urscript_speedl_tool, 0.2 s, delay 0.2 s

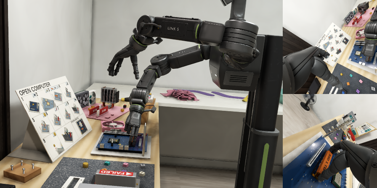R -10 468 1302, -19 98 -2, -1 -2 -100, 72, tips 12 -8 104, 20 76 105, 5 77 105, -9 36 47, -18 35 43. L -46 163 1123, 0 100 0, 84 0 -54, 81, tips 13 10 103, 18 -89 104, 3 -90 105, -11 -90 102, -24 -88 86. Base. Camera 513, 1 20 98, 100 -6 0

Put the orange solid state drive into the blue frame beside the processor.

speedl(in_tool([0.002, 0.000, -0.002, 0.00, 0.00, 0.00]), a=5) # right
rq_move(0) # right
set_thumb([0.005, -0.004, -0.005]) # right
set_index([0.000, 0.038, 0.000]) # right
set_middle([0.000, 0.058, 0.000]) # right
set_ring([0.001, -0.002, 0.016]) # right
set_little([-0.001, -0.005, 0.015]) # right
speedl(in_tool([0.000, 0.002, -0.001, 0.00, 0.00, 0.00]), a=5) # left
rq_move(0) # left
set_thumb([0.000, 0.000, 0.000]) # left
set_index([0.000, 0.000, 0.000]) # left
set_middle([0.000, 0.000, 0.000]) # left
set_ring([0.000, 0.000, 0.000]) # left
set_little([0.000, 0.000, 0.000]) # left
set_base([0.000, 0.000, 0.00])
